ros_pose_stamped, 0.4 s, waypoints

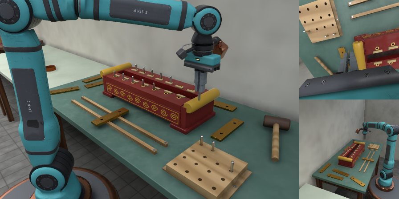R 510 -347 960, -1 0 -100, -6 100 0, 7. Camera -94 -809 1280, 57 70 -43, 76 -65 -3
pose: {position: {x: 0.5098, y: -0.3467, z: 0.9600}, orientation: {x: 0.031, y: -1.000, z: 0.002, w: 0.004}}
gripper: {position: 0.0066}

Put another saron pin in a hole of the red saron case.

pose: {position: {x: 0.6017, y: -0.1980, z: 0.9551}, orientation: {x: 0.031, y: -1.000, z: -0.001, w: 0.001}}
gripper: {position: 0.0000}
